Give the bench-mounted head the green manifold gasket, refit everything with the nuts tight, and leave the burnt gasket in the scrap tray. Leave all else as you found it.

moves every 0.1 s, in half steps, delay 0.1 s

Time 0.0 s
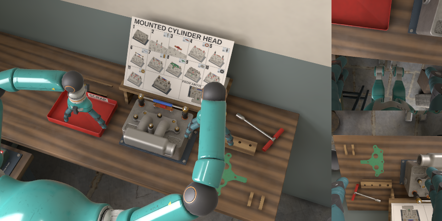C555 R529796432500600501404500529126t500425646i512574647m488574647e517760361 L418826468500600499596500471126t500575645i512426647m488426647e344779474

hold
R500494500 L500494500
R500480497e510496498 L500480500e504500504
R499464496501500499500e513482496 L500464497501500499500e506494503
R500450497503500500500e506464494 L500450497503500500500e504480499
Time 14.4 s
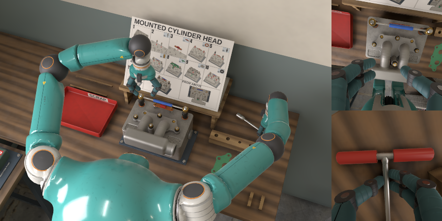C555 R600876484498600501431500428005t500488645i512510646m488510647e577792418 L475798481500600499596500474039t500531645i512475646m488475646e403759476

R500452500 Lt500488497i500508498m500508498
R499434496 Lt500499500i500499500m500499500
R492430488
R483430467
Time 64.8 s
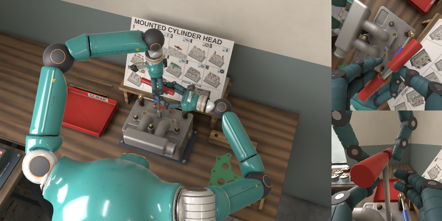C555 R490808487405500532532500595022t500480646i512519647m488519647e572829402 L485797486500600500463500593037t500527645i512474647m488474647e414733463

L503500495500378500500
L505500496500380500500t500499500
L506500498500378500500
L506500498499406498500
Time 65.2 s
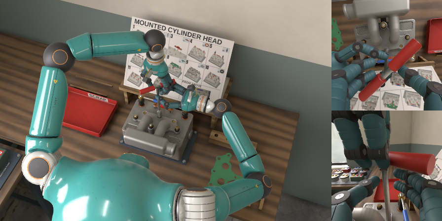C555 R490808487405500532532500595022t500480646i512519647m488519647e572829402 L486797485500600500402500519036t500527646i512474647m488474647e417728459

L502500499499454498500t500500499
L500500500500488500500
hold
hold
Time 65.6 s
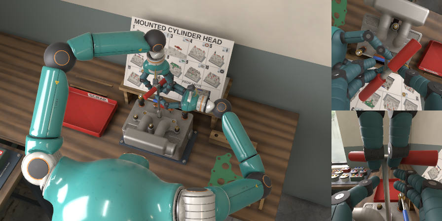C555 R490808487405500532532500595022t500480646i512519647m488519647e572829402 L487797485500600500400500508036t500527645i512474647m488474647e417727458

L498498501500550500500e493506506
L494494502500600500500
L495480504500620500500
L495468504500622500500
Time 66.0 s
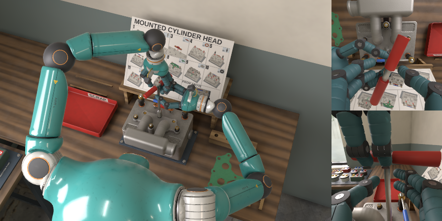C555 R490808487405500532532500595022t500480646i512519647m488519647e572829402 L486795486500600500421500561036t500527645i512474647m488474647e415730461

L497470503501622502500
L497480505501620502500
L500490506500620500500e499518513
L500498508498622501500e499518511
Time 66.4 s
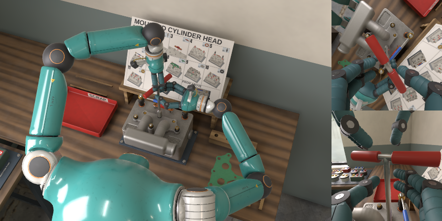C555 R490808487405500532532500595022t500480646i512519647m488519647e572829402 L485790487500600500499500600036t500527645i512474647m488474647e414734464

L502500506500622500500
L504504505500620500500
L505498505500620500500
L505498503501620502500
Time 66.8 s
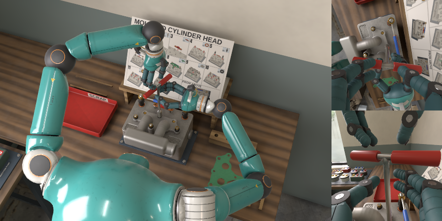C555 R490808487405500532532500595022t500480646i512519647m488519647e572829402 L486790488500600500578500563036t500527645i512474647m488474647e414739467

L505500503500622500500
L506500500500622500500
L506502500500620500500
L506504498500612500500e505512505
